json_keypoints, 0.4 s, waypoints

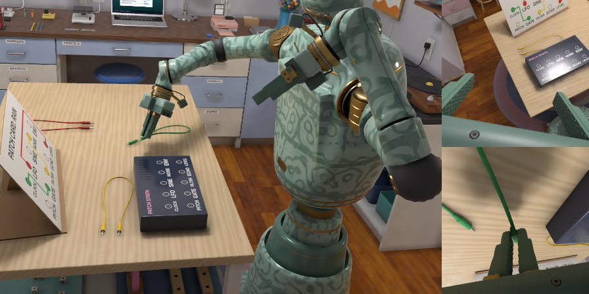R 501 -252 868, 39 33 -86, -44 89 14, 9. L 359 287 1228, 63 -27 -73, -62 -74 -26, 110. Base. Camera 762 1135 1604, -31 -82 -48, -95 29 10
{"right": {"points": [454.5, -291.8, 971.2, 507.2, -264.9, 865.9, 494.5, -239.4, 870.0]}, "left": {"points": [284.1, 318.7, 1315.8, 319.2, 238.8, 1210.9, 399.7, 335.0, 1245.0]}, "base": [0.0, 0.0, 0.000]}

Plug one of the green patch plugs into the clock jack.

{"right": {"points": [474.9, -214.5, 1015.4, 498.7, -178.5, 902.9, 497.5, -159.9, 910.4]}, "left": {"points": [284.4, 319.2, 1315.8, 319.3, 239.1, 1211.0, 399.9, 335.3, 1244.9]}, "base": [0.0, -0.1, 0.000]}
